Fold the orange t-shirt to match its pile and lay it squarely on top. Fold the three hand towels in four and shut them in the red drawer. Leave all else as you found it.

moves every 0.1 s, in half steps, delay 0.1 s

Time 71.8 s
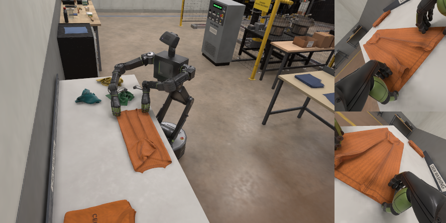C535 R417791646502600495534495406050t515514624i521579625m504580625r488580622l472582610e406735745 L469791665500600495497505600049t514485624i521421625m504421625r487420622l472418609e521716646

Lt501501501
hold
Rr500496500l500496500 Lt501500501r500505500l500505500
Rt501507500i500496500m500498500r500494500l500494500 Lt501494500i500503500m500502500r500506500l500506500
Rt501515498i500493499m500496499 Lt501487498i500507499m500503499
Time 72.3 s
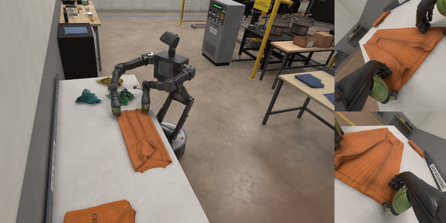C535 R417791646501600495534495406050t515514624i521579625m504580625r488579622l472581610e406735745 L469791665500600495497505600049t514485624i521421625m504421625r487421622l472419609e521716646

Rt501520497i500490499m500494499r500497500 Lt502483497i500509499m500505499
Rt501517497i500490499m500493499r500496500l500497500 Lt502484497i500509499m500505499r500504500l500503500
Rt501509498r500495500l500495500 L503506503t501491498i500508499m500505500r500504500l500504500
Rt500501501m500496500r500494500l500494500 Lt500499501i500505500r500505500l500505500
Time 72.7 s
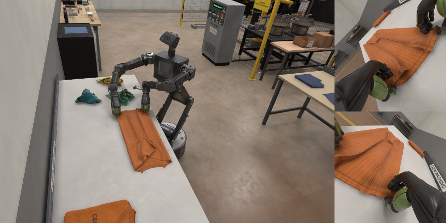C535 R417792646502600495534495406025t516532622i521571625m504574624r488574622l472576610e406735745 L469791664500600494497506600028t516469622i521427624m504425624r487426622l472424609e521716646

Rt499496501i500497500m500497500r500494500l500494500 Lt499504502m500503501r500505500l500505500
Rt499495502 Lt499505502i500502501
Rt500495501i500499500 Lt499505501i500501500m500501501
Rt500494502i500501501m500501501r500502500l500502500 Lt499506501i500499500m500499501r500499500l500498500
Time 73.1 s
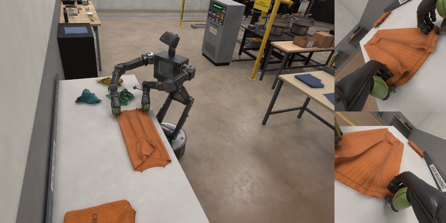C535 R417792646502600494534494406021t516533622i521569625m504570624r488567622l472569610e406736745 L469791664499600494497506600024t516468623i521430625m504429624r487431622l472430609e520716646

Rt500491502i500503501m500503501r500506500l500506500 Lt499508501i500498500r500496500l500495500
Rt499491502i500504501m500503501r500507500l500507500 Lt500507501i500497501m500498501r500495500l500494500
Rt500492500i500504500m500503500 Lt500507501
Rt500493500 Lt500506501
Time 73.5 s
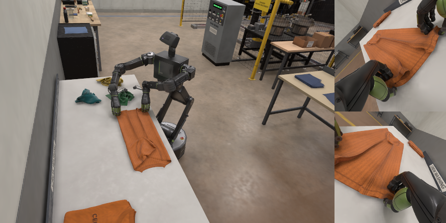C535 R417791646502600494534494406029t515526624i521570625m504571625r488570622l472572610e406736745 L469791664500600494497506600030t515474624i521429625m504428625r487430622l472427609e520716646

Rt500494500i500503500 Lt500506501i500498501
Rt500495500 Lt500506501
Rt500502500i500499500r500495500l500495500 Lt500499500i500501500r500506500l500506500
Rt501511499i500495500m500497500 Lt500492499i500503499m500501500
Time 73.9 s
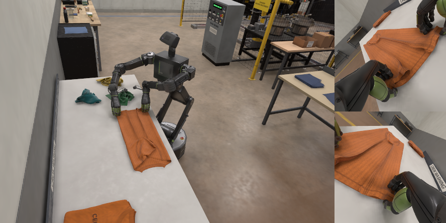C535 R417792646502600495534494406036t515522624i521573625m504573625r488573622l472575610e406735745 L469791665499600494497506600034t515478624i521429626m504428625r487427622l472425609e520716646

Rt501519496i500491498m500495499 Lt501487498i500506499m500503500
Rt501519496i500490498m500495499r500498500
Rt501513496i500491498m500495499r500497500l500497500 Lt501486496i499509498m500505499r500502500l500502500
Rt500506498r500496500l500496500 Lm500505499r500503500l500503500
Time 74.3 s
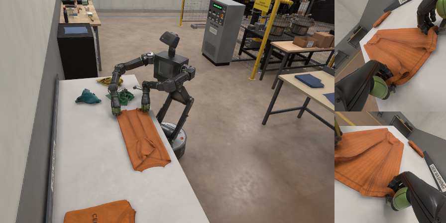C535 R417792646502600494534494406013t516539620i521565624m504568624r488568622l472570610e406736745 L469791664500600494497506600020t516466623i521432625m504430624r487433622l472431609e520716646

Rt500505499i499494499m500496500r500496500l500496500 Lt501490497i500508498m500505499r500503500l500504500
Rt500503500r500497500l501497499 Li500506499r500503500
Rt500504500i500494500m500497500r500498500l501497500 Li500506499m500503500
Rt501504499i500494499m500497500r500497500l500497500 Lt500494498i500507499m500504500r500502500l501502500
Rt501505498i500493498m500496499r500497500l500497500 Lr500502500
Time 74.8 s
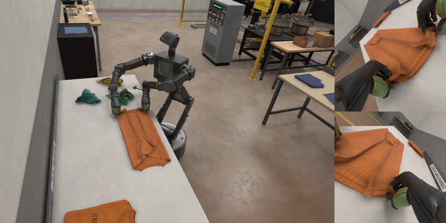C535 R417792646502600494534494406005t516543620i521562624m504564624r488563622l473565609e406736745 L469791664500600494497506600008t517459621i521437624m504434624r487436622l472435609e520716646

Rt501506498i500493498m500496499r500496500l500497500 Lt500493498i500507499r500503500l500502500
Lm501504500l500502500
Rm500498500 Lt500493498i499507498
Rt500507498i499493499m500498500l500499500 Lt500493498i499508498m500504500r501503499l500502500
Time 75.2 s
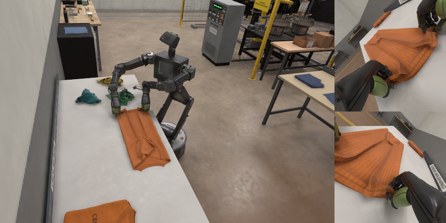C535 R417792646502600494534494406002t516544620i521560624m504561623r488560622l472562609e406736745 L469791664500600494497506600005t516458620i521438624m504436624r487438622l472437609e520716646

Ri499492498r500499500l500499500 Lt500492497m500504499
Rt500508497m500497499r500498500l500498500 Li500509498m500504499l500502500
Ri500491497m500496499l500498500 Lm500505499r500503500
Lt501491497
Rt501509496 Li500509497l500501500
Rr500499500l500499500 Ll500501500
Lt500490496i499510497r500502499
Lm500505499l500501500
hold
Lr500502500
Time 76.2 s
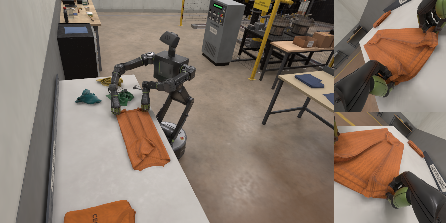C535 R417791646502600494534494406001t517544621i521560625m504559624r488556622l472558609e406736745 L468791664499600494497506600004t516458622i521440625m503439625r487442622l472441609e520716646

Li500510497
Lt501489496
hold
Lm501505498l500501500
Lr500502499
hold
R501500502 L503504503
R500490500 L505494502
R503476497 L505482498
R506458493 L506464493
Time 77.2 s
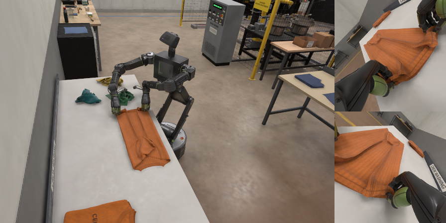C535 R417790646502600495534495406001t517544621i521560625m504559624r488556622l472558609e406735745 L469790664500600495497505600003t517458622i521440625m504439625r487443621l472442609e521716646

R509448490 L507452490
R508446488 L508448488t501488495i499510496e516462491
R508448488 L509450485
R508448483 L508448483
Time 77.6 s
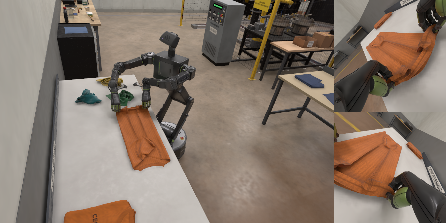C535 R418780643502600495534495406001t517544621i521560625m504559624r488556622l472558609e406731743 L470781662500600495497505600003t516458622i521440625m504439625r487444621l472442609e524710644

R510452483 L510450483i500510497
R511450480 L510450478
R511452480 L508452479
R510450478 L510452478m500505498r500501500e524466494
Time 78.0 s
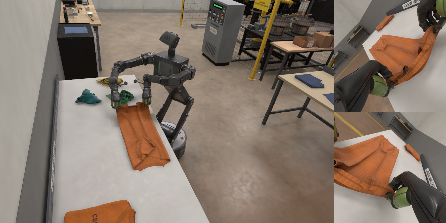C535 R419770639502600495534495406001t517544621i521560625m504559624r488556622l472558609e407727739 L471770658500600495497505600003t516458622i521440625m504439625r487444621l472442609e529704642

R510452478 L511454480499500498500l500501500e522450499
R510452478 L510454478e522448501
R510452478 L509454476e526458499
R512454477 L511454475
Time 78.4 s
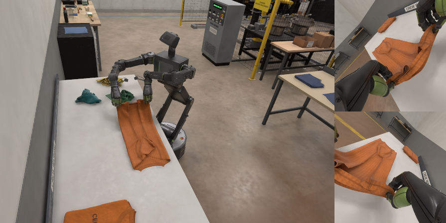C535 R421760634502600495534495406001t517544621i521560625m504559624r488556622l472558609e409721734 L473760653500600495497505600003t517458622i521440625m504439625r487444621l472443609e533694642

R512458477 L510458478
R509466481 L507466482
R506476489 L506478489
R503488497e506492493 L505488496
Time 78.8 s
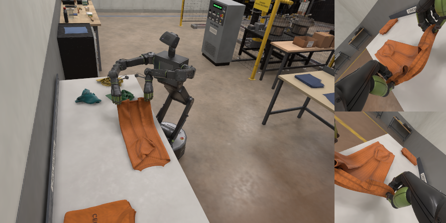C535 R423752629501600495534495406001t517544621i521560625m504559624r488556622l472558609e412717728 L475753648500600495497505600003t517458622i521440625m504439625r487444621l472443609e539689641

Re502492499
hold
hold
hold
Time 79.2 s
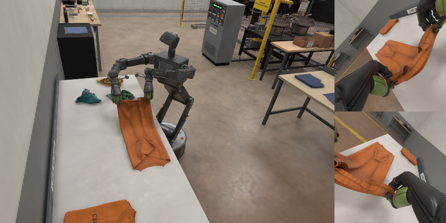C535 R423752629501600495534495406001t517544621i521560625m504559624r488556622l472558609e413715728 L475752648500600495497505600003t517458622i521440625m504439625r487445621l472443609e540689641

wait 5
B501501500
B504505500
B508512500
B514521500
